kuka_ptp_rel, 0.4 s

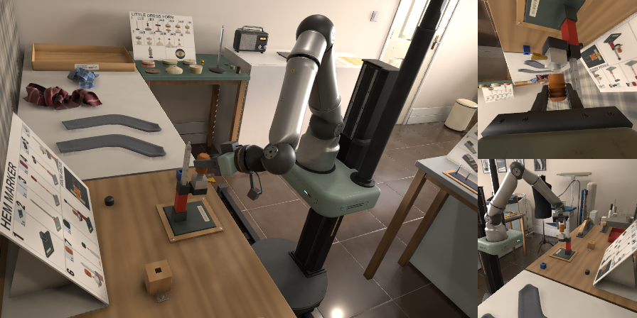R joints -15 31 26 108 -76 83 -38, 545 113 998, 47 -76 -46, 87 49 7, 34. Torso joints 468. Camera 860 795 1471, -45 -73 -51, -89 44 16

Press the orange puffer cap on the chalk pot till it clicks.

PTP_REL {A1 -0.16, A2 0.32, A3 -0.06, A4 0.04, A5 -0.08, A6 0.01, A7 0.36}
GRIP(24.2)
